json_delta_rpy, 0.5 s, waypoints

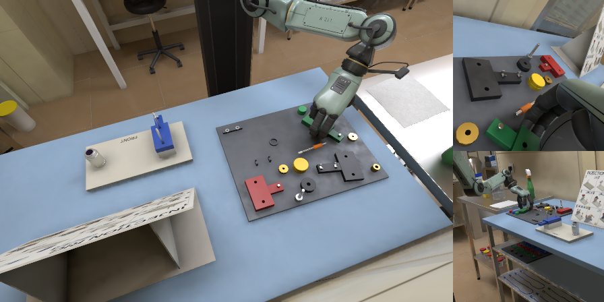R 454 424 28, 0 0 -100, 83 -55 0, 44, tips 20 24 148, 31 87 150, 8 87 150, -14 50 71. Base. Camera 936 246 600, -51 -14 -85, -20 98 -4

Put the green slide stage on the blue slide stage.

{"arm": {"position": {"x": 19.7, "y": -52.8, "z": 54.5}, "rotation": {"roll": 0.1, "pitch": 0.0, "yaw": 0.0}, "grip": 0.26, "thumb": {"thumb_x": 1.9, "thumb_y": 23.0, "thumb_z": -5.0}, "index": {"index_x": -1.1, "index_y": -11.6, "index_z": -2.1}, "middle": {"middle_x": -0.4, "middle_y": -11.5, "middle_z": -3.2}, "ring": {"ring_x": 0.0, "ring_y": 1.0, "ring_z": -3.0}}, "base": {"forward": 0.2, "left": 0.0, "turn_left": 0.0}}
